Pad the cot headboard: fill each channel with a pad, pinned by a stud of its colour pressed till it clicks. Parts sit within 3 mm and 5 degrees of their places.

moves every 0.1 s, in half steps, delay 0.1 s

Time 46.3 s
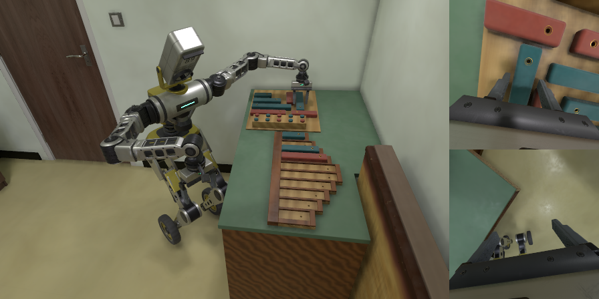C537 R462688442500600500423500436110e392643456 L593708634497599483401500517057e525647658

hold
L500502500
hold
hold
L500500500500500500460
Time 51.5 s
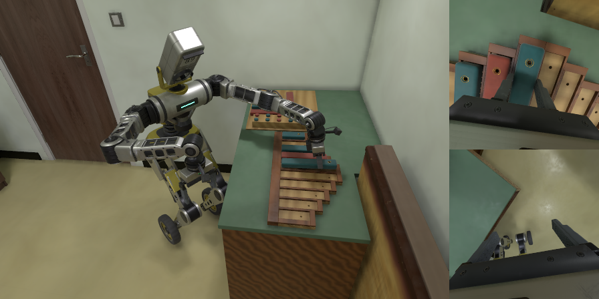C537 R462688442500600500423500436110e392643456 L586705495520598497484500401043e538659559

L494508501
L497512500502500501500
L500516500501498506500
L498512499
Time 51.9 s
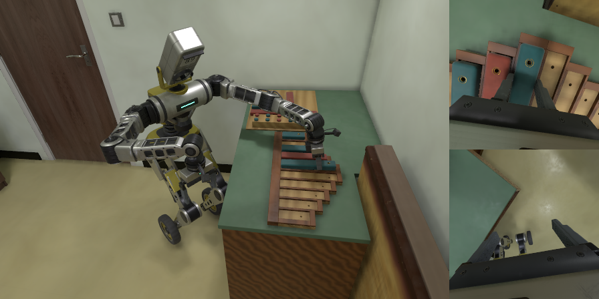C537 R462688442500600500423500436110e392643456 L585707495518598497484500401043e538660558

hold
L498506499
hold
L498508499500500500510
L498506499500500500503
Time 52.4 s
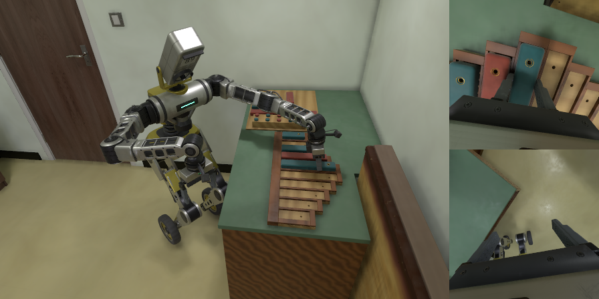C537 R462688442500600500423500436110e392643456 L585708495517599497484500401043e537660557

hold
L502492501
L501480498
L501470498
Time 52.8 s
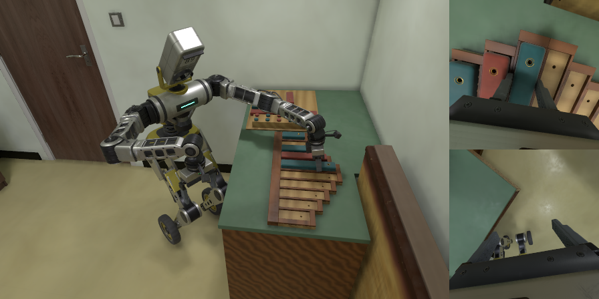C537 R462688442500600500423500436110e392643456 L585707495517599497484500401046e537659557

L500462503
L500450526500504500500
L499442551502508501500
L501458581500518503500
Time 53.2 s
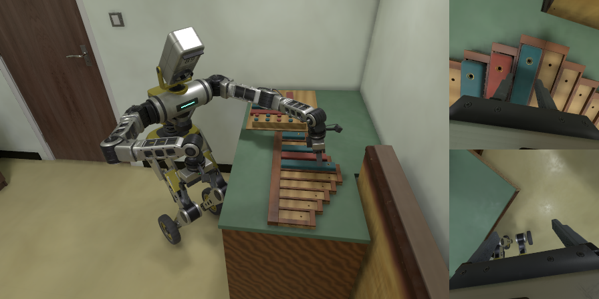C537 R462688442500600500423500436110e392643456 L585698498517598497482500402046e542657564

L499480598500526503500
L499496611502530504500
L496500611502532504500
L498500612503532505500
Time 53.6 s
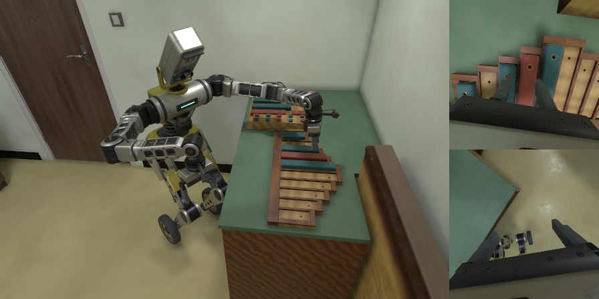C537 R462688442500600500423500436110e392643456 L585694519515599494464500407046e550661589

L498502612503532505500
L498502612503532505500
L497502614502532504500
L498500612502532504500
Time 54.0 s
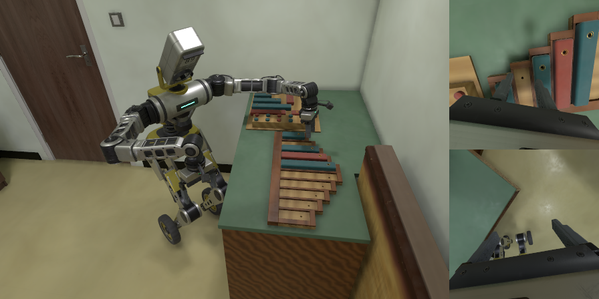C537 R462688442500600500423500436110e392643456 L585694542511599493443500418046e550661612

L498500612505532504500
L498500610505532504500
L496500611502532504500
L498502612502530504500
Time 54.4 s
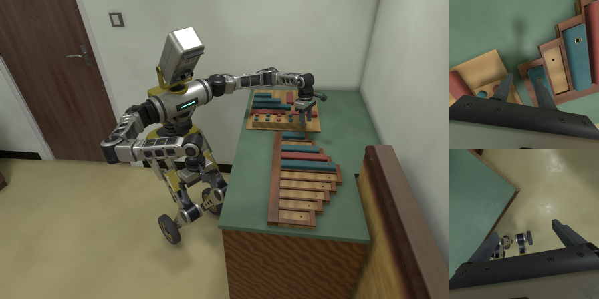C537 R462688442500600500423500436110e392643456 L584694566507599493426500433046e544658633

L499500611503530503500
L499500611504532501500
L498500612504532501500
L498500612503530503500
